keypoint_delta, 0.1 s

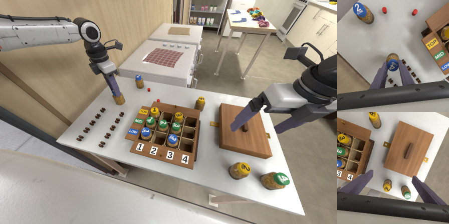R 277 313 189, 1 99 11, 100 0 -5, 128. L -260 383 439, 0 100 1, 71 1 -71, 34. Base. Head 15 51. Camera 501, 0 78 63, 100 0 0

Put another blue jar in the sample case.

R500500500 L539477471497500501503500495 B500500500 E500500
